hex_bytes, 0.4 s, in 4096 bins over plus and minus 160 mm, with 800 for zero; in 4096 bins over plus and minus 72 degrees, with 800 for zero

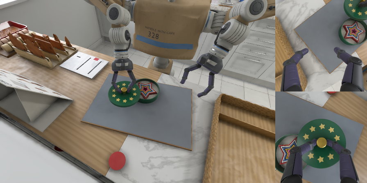R -57 474 401, 5 87 -48, -99 0 -11, 20, tips 0 -17 145, 0 19 146. L 233 419 373, -40 87 -29, -60 -1 80, 73, tips 0 45 146, 0 -45 147. Base. Camera 1427, 1 77 64, 100 -1 0

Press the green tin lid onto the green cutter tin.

6523CC7598178017C7F5A8008008008008008007FC7FC7FE8008008006AA800800800800800800800800800
